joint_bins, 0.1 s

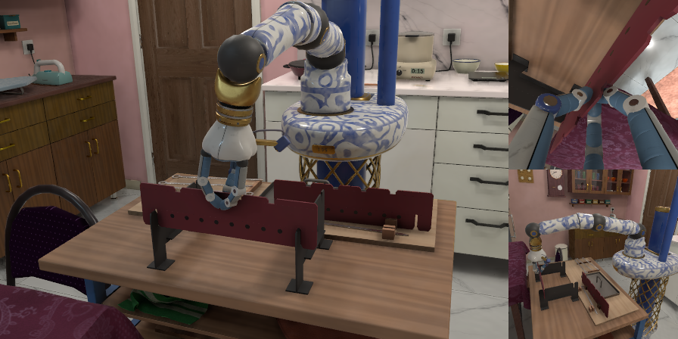R joints -10 71 -26 33 14 80 -3, 706 -21 149, -2 -20 -98, 100 1 -3, 0, tips 0 -8 147, 5 4 146, -5 4 146. Torso joints 585. Base. Camera 1452 349 482, -88 -36 -32, -37 93 -4

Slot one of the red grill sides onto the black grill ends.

128 130 129 129 128 125 128 52 128 128 128 128 128 128 128 128 128 128 128 128 128
